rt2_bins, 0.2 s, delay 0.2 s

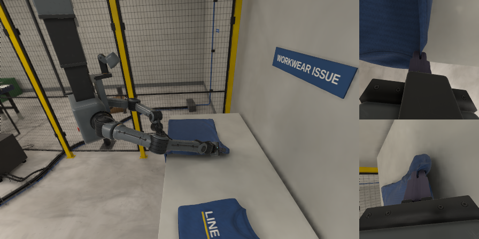R 730 -519 869, 82 11 -56, -40 -58 -71, 3. L 411 -288 872, 20 -30 -93, -56 -82 14, 3. Base. Camera -57 -1197 1713, 47 73 -49, 83 -56 -5

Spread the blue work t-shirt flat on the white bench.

0 128 128 128 128 128 128 255 128 128 128 128 128 128 254 117 108 128
